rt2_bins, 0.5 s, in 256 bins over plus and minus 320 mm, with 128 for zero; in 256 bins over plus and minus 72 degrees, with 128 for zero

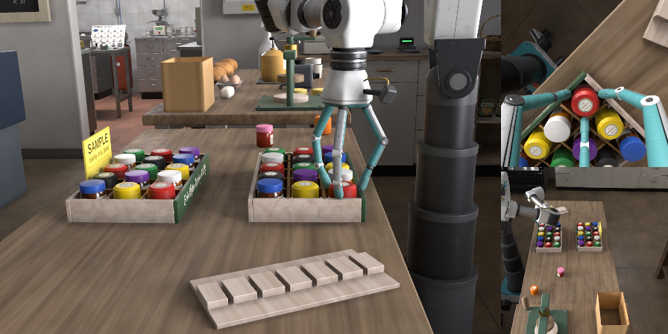R 216 255 53, 2 0 -100, 94 35 2, 52, tips 0 -32 199, 29 17 199, -28 17 199. Base. Camera 215 1188 351, 17 -95 -27, -99 -17 -3

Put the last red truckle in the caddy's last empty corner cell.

0 126 124 159 128 128 128 176 128 128 128 127 128 128 127 128 128 128 128 128
